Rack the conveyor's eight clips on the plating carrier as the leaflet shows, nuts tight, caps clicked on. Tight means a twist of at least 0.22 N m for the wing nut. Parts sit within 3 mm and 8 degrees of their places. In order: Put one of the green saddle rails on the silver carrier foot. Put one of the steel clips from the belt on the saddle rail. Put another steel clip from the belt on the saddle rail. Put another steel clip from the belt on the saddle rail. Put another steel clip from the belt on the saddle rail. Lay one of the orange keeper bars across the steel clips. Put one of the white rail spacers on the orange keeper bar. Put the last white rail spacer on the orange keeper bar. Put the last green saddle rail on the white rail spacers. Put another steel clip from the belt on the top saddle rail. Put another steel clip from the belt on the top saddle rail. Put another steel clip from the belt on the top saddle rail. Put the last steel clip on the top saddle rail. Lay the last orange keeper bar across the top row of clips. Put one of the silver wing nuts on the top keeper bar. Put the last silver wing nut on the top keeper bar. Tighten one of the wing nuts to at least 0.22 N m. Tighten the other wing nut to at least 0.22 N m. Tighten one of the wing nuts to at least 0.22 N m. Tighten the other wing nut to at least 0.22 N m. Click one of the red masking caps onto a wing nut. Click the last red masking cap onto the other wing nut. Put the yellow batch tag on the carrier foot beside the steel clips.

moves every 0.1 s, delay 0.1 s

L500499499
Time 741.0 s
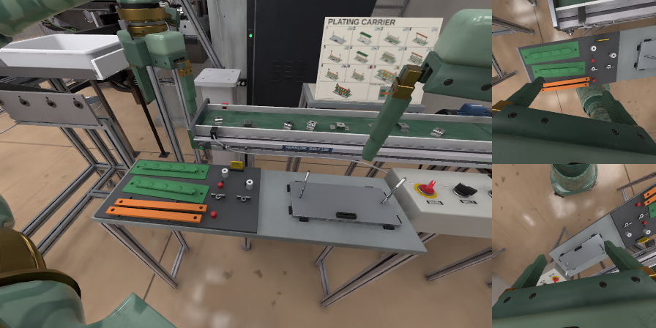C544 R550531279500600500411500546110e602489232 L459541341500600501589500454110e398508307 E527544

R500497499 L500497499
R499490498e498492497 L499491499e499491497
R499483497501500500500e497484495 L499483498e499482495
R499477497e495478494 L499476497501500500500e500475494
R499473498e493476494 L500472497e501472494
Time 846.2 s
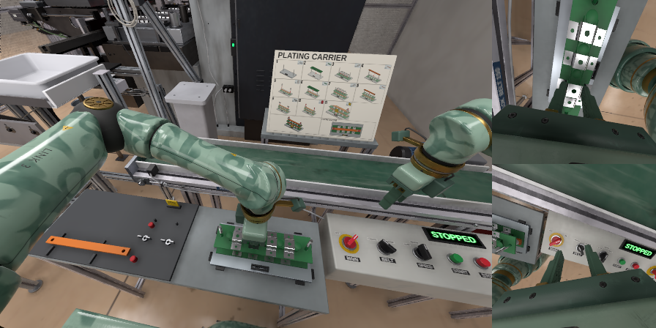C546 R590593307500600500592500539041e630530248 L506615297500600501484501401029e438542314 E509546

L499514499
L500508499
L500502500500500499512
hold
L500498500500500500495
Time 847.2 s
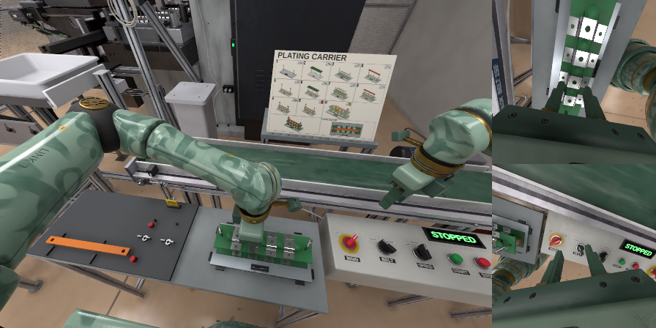C546 R590593307500600500592500539041e630530248 L503613297501600501484501401036e435540314 E509546

L447482505
L439491505
L437497505
L437501505
L436504505500499501500
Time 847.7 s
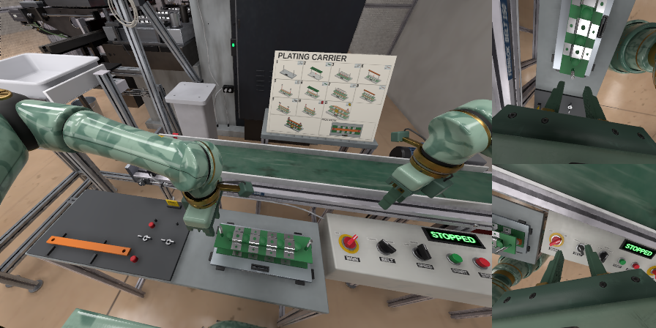C546 R590593307500600500592500539041e630530248 L476604300501600501484501401036e405535306 E509546

L436507504
L437508503
L437509502
L437510502
L437511502
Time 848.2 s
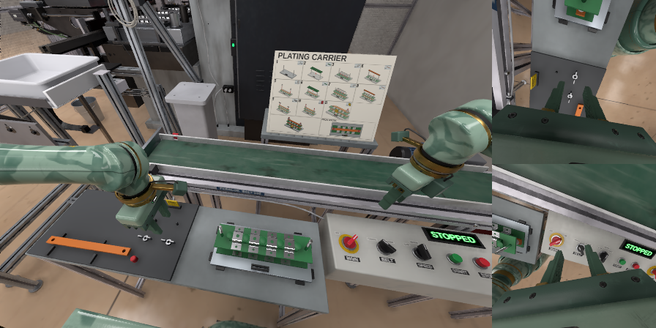C546 R590593307500600500592500539041e630530248 L442608302501600501484501401036e374538279 E509546

L437511501
L437512500500499501500
L437512499
L437512498
L437512498e495500464
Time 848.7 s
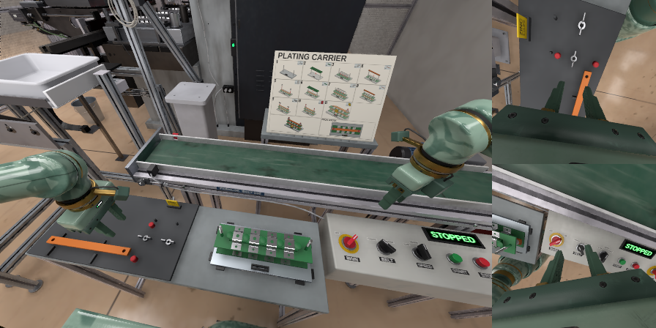C546 R590593307500600500592500539041e630530248 L408614302500600500485500401036e363537250 E509546

L437513498e497502471
L438512498e499502478
L440512497e500499485
L444512497e499502490
L456508498
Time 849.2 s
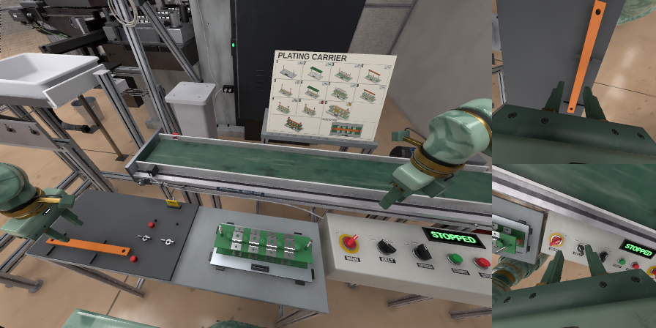C546 R590593307500600500592500539041e630530248 L375621301500600500485500401036e362537236 E509546

L470505499501499501500
L485503498
hold
R500499500
hold
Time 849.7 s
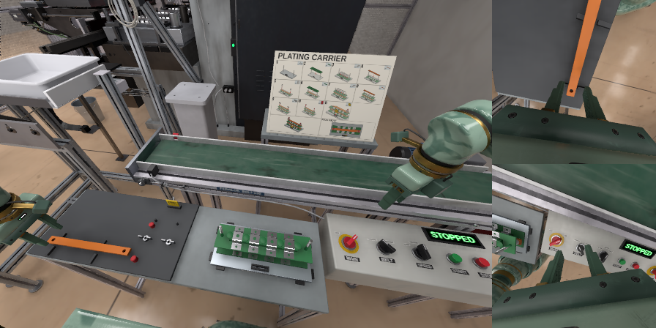C546 R590593307500600500592500539041e630530248 L361624300500600500486500401036e362538234 E509546

L500500500
hold
hold
L504507499
L507515499
L508519499
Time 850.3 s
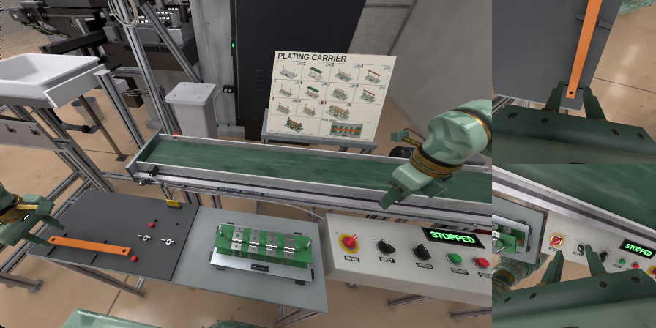C546 R590593307500600500592500539041e630530248 L362626300499600500486500401036e362538235 E509546

L508519499
L505516498
L502512499
L500507499
L499502500500501500464
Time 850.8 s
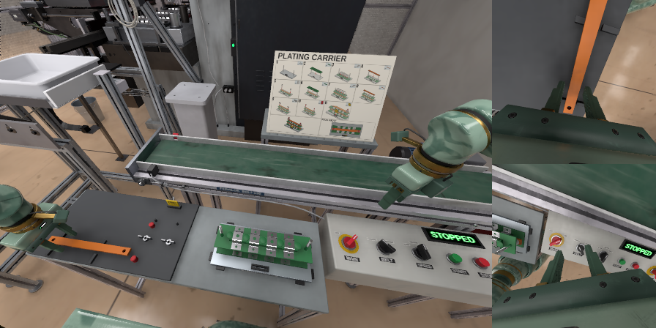C546 R590593307500600500592500539041e630530248 L364635300499600500486500401036e362538240 E509546

hold
hold
hold
L501498499
L501489499
L502479500
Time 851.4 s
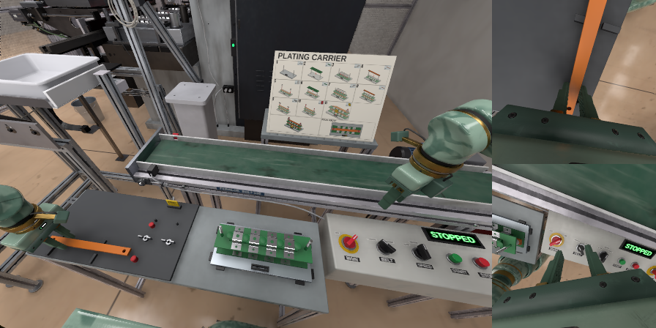C546 R590593307500600500592500539041e630530248 L364635300499600500485500401019e362538240 E509546

L511472500
L522469501e500500488
L537469501e501500494
L549470501e500499501
L556473501e500499509
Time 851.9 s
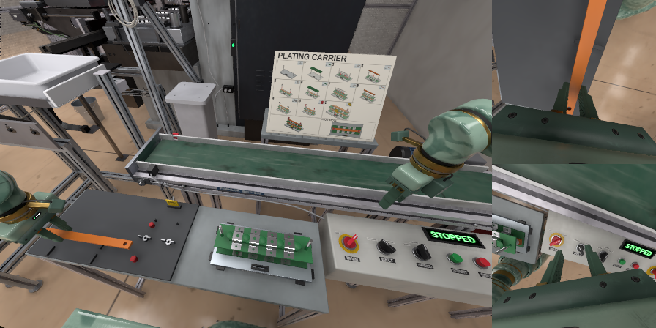C546 R590593307500600500592500539041e630530248 L374620300499600501485501401019e362537234 E509546

L558477502
L560481501
L561483501
L562484501
L561486501499501499500
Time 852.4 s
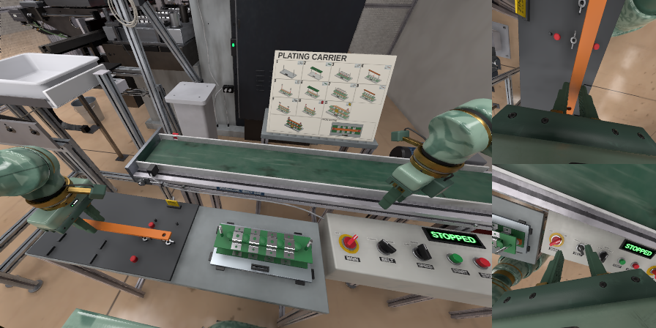C546 R590593307500600500592500539041e630530248 L405608301499600501485501401019e362537245 E509546

L561489501
L562491502e520499559
L562492502
L562494502
L562497501
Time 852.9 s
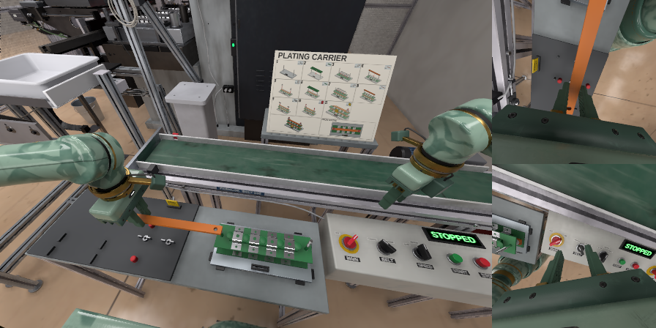C546 R590593307500600500592500539041e630530248 L438603303499600501485501401019e372537275 E509546

L562498501
L562500502
L562502502500501499500
L561505501
L557506501
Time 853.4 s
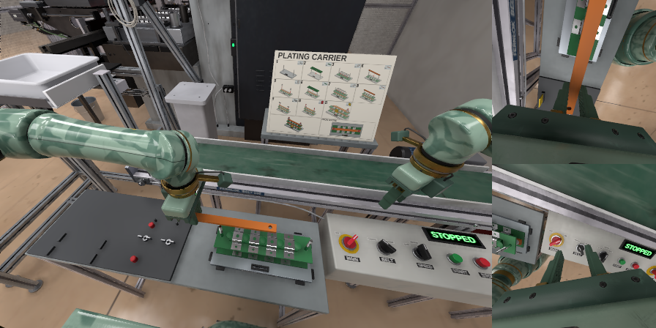C546 R590593307500600500592500539041e630530248 L471602304499600501484500401019e400536304 E509546

L543505501
L529503501
L514502500
L504500500
hold
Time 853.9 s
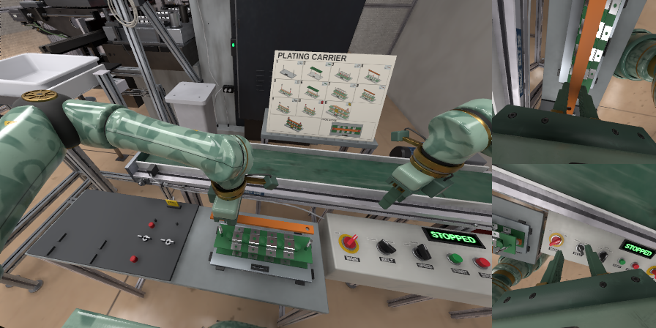C546 R590593307500600500592500539041e630530248 L492605304500600501484501401019e421537312 E509546

hold
hold
hold
hold
L502501494
L504502488
